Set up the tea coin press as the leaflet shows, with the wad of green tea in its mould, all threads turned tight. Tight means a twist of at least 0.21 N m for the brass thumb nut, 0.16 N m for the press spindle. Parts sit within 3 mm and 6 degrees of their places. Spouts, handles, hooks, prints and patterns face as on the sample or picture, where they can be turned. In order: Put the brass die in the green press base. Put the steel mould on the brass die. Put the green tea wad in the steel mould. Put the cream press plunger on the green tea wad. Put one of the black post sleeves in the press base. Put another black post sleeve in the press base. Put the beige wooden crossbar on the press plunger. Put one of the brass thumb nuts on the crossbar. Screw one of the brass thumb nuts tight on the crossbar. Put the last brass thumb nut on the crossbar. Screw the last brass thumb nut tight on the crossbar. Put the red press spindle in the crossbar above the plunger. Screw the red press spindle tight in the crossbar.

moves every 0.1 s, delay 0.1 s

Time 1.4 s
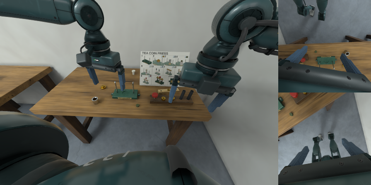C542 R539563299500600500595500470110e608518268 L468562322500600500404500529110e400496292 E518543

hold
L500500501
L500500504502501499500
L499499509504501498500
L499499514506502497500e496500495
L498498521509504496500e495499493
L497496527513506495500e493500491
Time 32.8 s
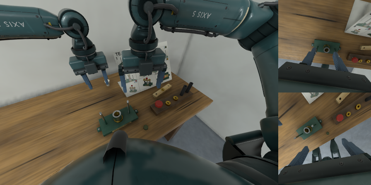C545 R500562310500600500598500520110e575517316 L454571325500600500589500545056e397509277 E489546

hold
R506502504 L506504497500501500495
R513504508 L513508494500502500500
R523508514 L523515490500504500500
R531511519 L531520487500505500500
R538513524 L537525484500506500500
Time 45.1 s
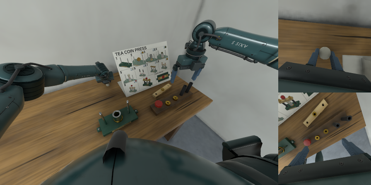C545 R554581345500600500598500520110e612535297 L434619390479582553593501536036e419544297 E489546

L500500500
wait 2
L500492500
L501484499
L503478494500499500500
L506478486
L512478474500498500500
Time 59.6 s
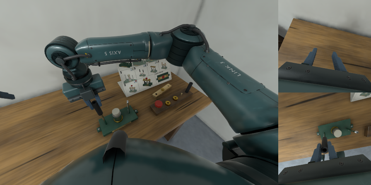C545 R454583304500600500585500552021e529528317 L356579309470581550586500552050e366545207 E489546

R500516500
R500523500
R500528500
R500529500
R500530500
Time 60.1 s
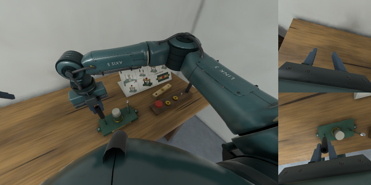C545 R454593304500600500586500552021e528533318 L356579309470581550586500552050e366545207 E489546

R500529500
R500523501
R500516500
R500511500
R500508500
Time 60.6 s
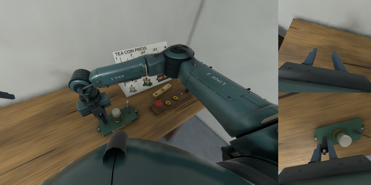C545 R454606304500600500585500552021e528540318 L356579309470581550586500552050e366545207 E489546

R500506500
R500505500
R500505500
R500505501
hold
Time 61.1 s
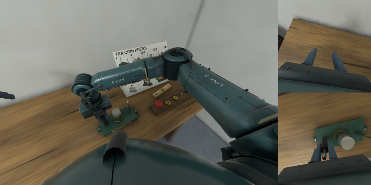C545 R454609304500600500585500552021e528542318 L356579309470581550586500552050e366545207 E489546

hold
R500502500
hold
R500502500500500500513
hold
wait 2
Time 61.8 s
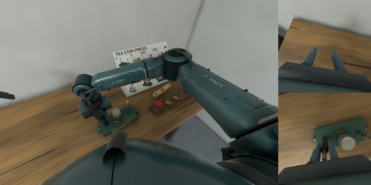C545 R454610304500600500585500552030e527542318 L356579309470581550586500552050e366545207 E489546

hold
hold
R500499500
R500492500
R500484500
R500475500
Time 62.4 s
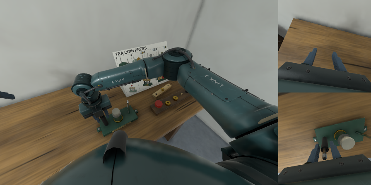C545 R454608304500600500585500552034e528542318 L356579309470581550586500552050e366545207 E489546

R500468500
R500465500500501500500
R501465500500502500513
R506469502500504500500
R513474506500505500500
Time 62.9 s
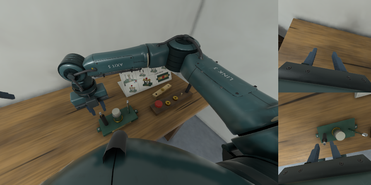C545 R455592304500600500587500550039e529534318 L356579309470581550586500552050e366545207 E489546

R527482512500507500500
R539490518500508500500
R547496522500509500500
R549499523500509500500e552498505
R551501523500509500500e552497501
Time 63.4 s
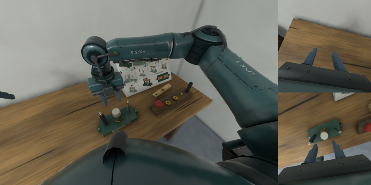C545 R472585313499600500593500538047e544529321 L356579309470581550586500551050e366545207 E489546

R551502523500509500500
R550503523500510499500
R550504523500510499500
R550504523499509499500
R551504523500509500500
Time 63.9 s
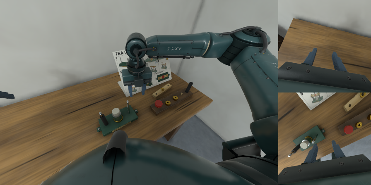C545 R498586325499600500598500521047e571530320 L356579309470581550586500552050e366545207 E489546

R551504523500510500500
R550505522500510500500
R550505523500509499500e537504481
R550505523500509499500e533501480
R551504523500510500500
